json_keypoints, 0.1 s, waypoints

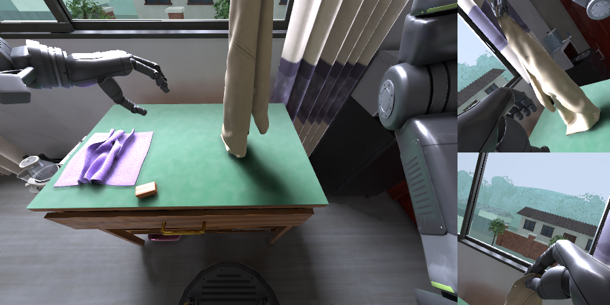R 601 -47 720, 44 52 -74, 81 12 57, 0, tips 15 42 125, 23 51 126, 8 53 126, -12 47 122, -28 49 109. L 500 181 439, 30 -37 -88, -56 68 -48, 60, tips 15 -9 124, 21 -84 125, 4 -84 125, -13 -85 122, -27 -87 109. Base. Head 0 39. Camera 170 1 631, 65 0 -76, 0 -100 0
{"right": {"points": [548.1, -109.4, 808.2, 592.6, -48.7, 714.2, 608.8, -46.2, 725.6], "thumb": [15.1, 42.2, 124.8], "index": [22.7, 51.2, 126.0], "middle": [7.7, 53.0, 126.2], "ring": [-12.3, 47.2, 121.9], "little": [-27.6, 49.0, 109.5]}, "left": {"points": [463.5, 225.5, 544.7, 477.9, 208.2, 420.3, 522.4, 154.1, 458.5], "thumb": [14.8, -9.4, 124.5], "index": [21.1, -84.1, 125.2], "middle": [4.1, -84.4, 125.2], "ring": [-12.6, -84.6, 121.6], "little": [-27.4, -86.8, 109.0]}, "base": [0.0, 0.0, 0.000], "head": [0.000, 0.680]}

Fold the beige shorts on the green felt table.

{"right": {"points": [544.2, -111.7, 812.5, 587.8, -49.5, 719.2, 603.0, -44.9, 731.5], "thumb": [21.7, 87.4, 95.9], "index": [17.4, 23.6, 111.1], "middle": [4.7, 38.0, 117.7], "ring": [-12.3, 47.1, 121.8], "little": [-27.7, 49.0, 109.5]}, "left": {"points": [462.8, 226.3, 544.3, 477.0, 209.1, 419.7, 521.7, 154.7, 458.2], "thumb": [14.8, -9.2, 124.4], "index": [21.1, -84.3, 125.2], "middle": [4.1, -84.6, 125.2], "ring": [-12.6, -84.8, 121.6]}, "base": [0.5, -0.4, 0.001], "head": [0.011, 0.676]}
